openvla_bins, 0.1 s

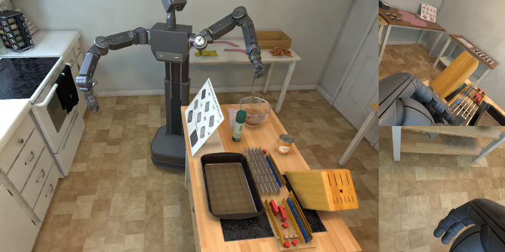R -625 -121 1537, -40 42 82, 62 78 -9, 30, tips 13 18 105, 20 60 105, 5 61 105, -8 34 55, -18 33 50. L 378 -287 1343, -52 78 -34, -85 -47 24, 0, tips 12 -33 104, 19 -40 104, 4 -43 105, -9 -36 47, -18 -36 43. Base. Camera 1894, 3 -77 -64

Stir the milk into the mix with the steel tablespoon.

128 128 128 128 128 128 95 128 128 128 128 128 128 128 128 128 128 128 128 128 128 128 122 130 131 142 127 128 0 128 128 128 128 128 128 128 128 128 128 128 128 128 128 128 128 128 128
